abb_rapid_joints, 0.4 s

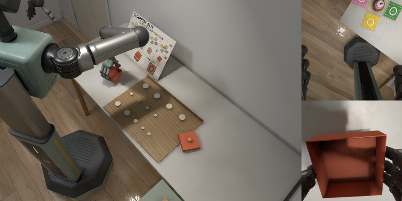R joints 90 44 -116 115 -67 -11 -5, 430 -217 79, -1 -1 -100, -96 27 0, 96, tips 0 -61 145, 23 53 146, 0 53 146, -23 53 146. L joints 131 39 -108 118 -84 32 -105, 449 183 396, 0 0 -100, 0 -100 0, 126, tips 0 76 145, 23 -74 147, 0 -74 147, -23 -74 147. Torso joints 807. Base. Camera -494 -779 1252, 55 17 -82, 31 -95 1
T_ROB_R: MoveAbsJ [89.6,43.9,-115.6,115.1,-66.8,-10.9,-5.4], vmax, fine, tool0;
T_ROB_R: g_MoveTo 95.9;
T_ROB_R: Set_thumb [0.0,-61.1,144.7];
T_ROB_R: Set_index [23.0,52.6,146.2];
T_ROB_R: Set_middle [0.0,52.5,146.3];
T_ROB_R: Set_ring [-23.0,52.6,146.2];
T_ROB_L: MoveAbsJ [131.2,39.1,-107.6,117.8,-84.0,32.0,-104.6], vmax, fine, tool0;
T_ROB_L: g_MoveTo 126.1;
T_ROB_L: Set_thumb [0.0,75.7,144.9];
T_ROB_L: Set_index [23.0,-74.1,146.5];
T_ROB_L: Set_middle [0.0,-74.1,146.5];
T_ROB_L: Set_ring [-23.0,-74.1,146.5];
Set_torso [807.1];
Set_base [0.0,0.0,0.0];

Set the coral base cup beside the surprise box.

T_ROB_R: MoveAbsJ [85.0,34.4,-114.5,106.2,-64.8,-11.5,-4.4], vmax, fine, tool0;
T_ROB_R: g_MoveTo 80.7;
T_ROB_R: Set_thumb [0.0,-56.4,145.6];
T_ROB_R: Set_index [23.0,50.0,146.4];
T_ROB_R: Set_middle [0.0,49.0,146.7];
T_ROB_R: Set_ring [-23.0,49.1,146.5];
T_ROB_L: MoveAbsJ [131.2,39.2,-107.5,117.9,-84.0,32.0,-104.5], vmax, fine, tool0;
Set_base [0.0,0.1,0.0];
